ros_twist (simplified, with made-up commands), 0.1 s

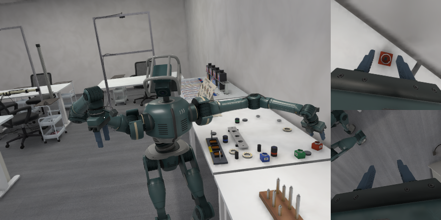R 379 -383 326, 0 1 -100, 89 -45 0, 56. L 376 773 81, -11 51 -85, 98 19 -1, 55. Base. Camera 1346 -337 747, -92 23 -32, 27 96 -11

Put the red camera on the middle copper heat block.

right_twist: {linear: {x: 0.000, y: 0.000, z: 0.000}, angular: {x: 0.00, y: 0.00, z: 0.00}}
right_gripper: {position: 0.056}
left_twist: {linear: {x: -0.002, y: 0.001, z: -0.006}, angular: {x: -0.01, y: 0.02, z: 0.02}}
left_gripper: {position: 0.055}
cmd_vel: {linear: {x: 0.000, y: 0.000}, angular: {z: 0.00}}
